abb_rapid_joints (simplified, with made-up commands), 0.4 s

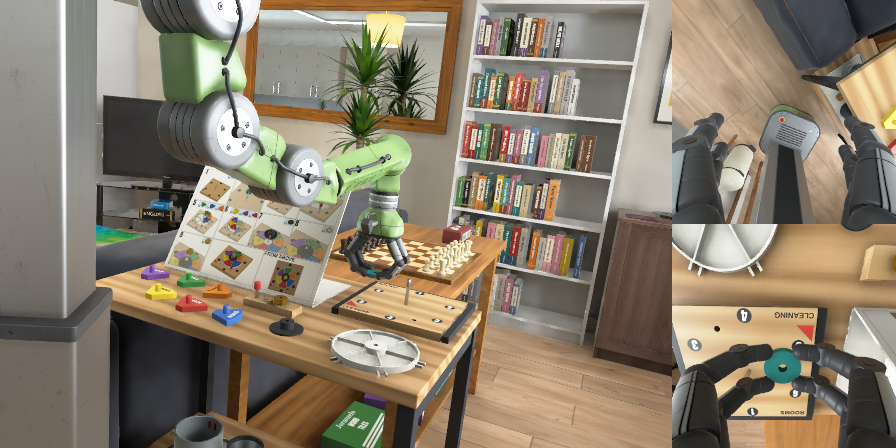R joints 42 8 46 46 136 126 32, 444 -524 81, 0 1 -100, 48 88 1, 18, tips 19 -18 130, 18 16 130, -18 15 130, -18 -18 130. L joints 4 -42 91 67 112 157 -140, 409 221 191, 0 0 -100, 37 -93 0, 126, tips 18 74 147, 18 -74 147, -18 -74 147, -18 74 147. Torso joints 760. Base. Camera -671 -316 422, 97 -10 -20, -9 -99 9
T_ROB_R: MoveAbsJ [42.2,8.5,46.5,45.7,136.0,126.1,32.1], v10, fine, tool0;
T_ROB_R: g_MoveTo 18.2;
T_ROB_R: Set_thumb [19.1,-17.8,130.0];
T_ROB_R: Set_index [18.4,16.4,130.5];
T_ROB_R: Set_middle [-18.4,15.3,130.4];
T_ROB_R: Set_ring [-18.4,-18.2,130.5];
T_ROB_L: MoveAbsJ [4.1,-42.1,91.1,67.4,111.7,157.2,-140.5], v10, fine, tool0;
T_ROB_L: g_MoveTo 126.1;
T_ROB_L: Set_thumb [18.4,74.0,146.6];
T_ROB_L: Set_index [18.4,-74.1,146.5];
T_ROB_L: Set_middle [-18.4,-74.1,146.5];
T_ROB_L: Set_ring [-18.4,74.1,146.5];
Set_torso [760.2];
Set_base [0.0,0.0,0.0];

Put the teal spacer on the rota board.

T_ROB_R: MoveAbsJ [47.0,28.4,31.5,34.6,141.5,116.1,36.1], v200, fine, tool0;
T_ROB_R: g_MoveTo 3.7;
T_ROB_R: Set_thumb [18.5,-9.7,124.6];
T_ROB_R: Set_index [18.4,0.6,121.4];
T_ROB_R: Set_middle [-18.4,0.8,121.7];
T_ROB_R: Set_ring [-18.4,-1.4,121.5];
T_ROB_L: MoveAbsJ [4.2,-42.2,91.2,67.5,111.7,157.2,-140.6], v10, fine, tool0;
Set_base [-0.1,-0.1,0.0];
